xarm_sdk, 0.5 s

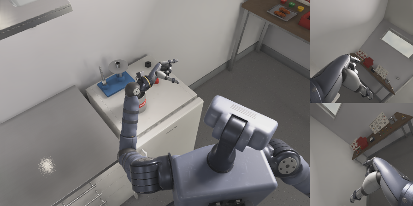R 274 -525 502, 88 44 -16, 41 -89 -20, 72, tips 15 -12 123, 16 105 124, 6 44 74, -10 40 66, -22 39 60. L 544 41 424, -10 -99 -14, -97 13 -20, 72, tips 15 12 123, 16 -105 124, 6 -44 74, -10 -40 67, -21 -39 59. Base. Camera -243 215 1220, 61 -5 -79, -12 -99 -3
right.set_servo_cartesian([273.6, -524.9, 502.0, -129.0, -75.4, -25.4])
right.set_gripper_position(636)
right.move_thumb(15.1, -12.3, 123.0)
right.move_index(15.6, 105.5, 123.8)
right.move_middle(5.9, 43.6, 74.2)
right.move_ring(-10.2, 39.8, 66.1)
right.move_little(-21.7, 38.6, 59.7)
left.set_servo_cartesian([544.3, 40.8, 423.9, -124.4, -75.9, -152.1])
left.set_gripper_position(636)
left.move_thumb(15.1, 12.3, 123.0)
left.move_index(15.6, -105.5, 123.8)
left.move_middle(5.9, -43.5, 74.2)
left.move_ring(-10.1, -40.2, 66.5)
left.move_little(-21.4, -38.7, 59.5)
base.move(0.0, 0.0, 0.0)

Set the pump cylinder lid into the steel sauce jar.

right.set_servo_cartesian([278.5, -525.5, 499.9, -129.3, -75.1, -25.1])
right.set_gripper_position(633)
right.move_thumb(14.9, -12.0, 123.1)
right.move_index(15.7, 105.6, 124.2)
right.move_middle(5.9, 43.6, 74.1)
right.move_ring(-10.2, 40.1, 65.6)
right.move_little(-20.8, 38.7, 59.2)
left.set_servo_cartesian([549.8, 39.1, 421.1, -125.1, -76.1, -151.5])
left.set_gripper_position(638)
left.move_thumb(15.0, 12.0, 123.1)
left.move_index(15.7, -105.6, 124.2)
left.move_middle(5.9, -43.1, 74.7)
left.move_ring(-10.2, -40.3, 67.0)
left.move_little(-21.2, -38.6, 59.4)
base.move(112.9, -7.2, -7.4)
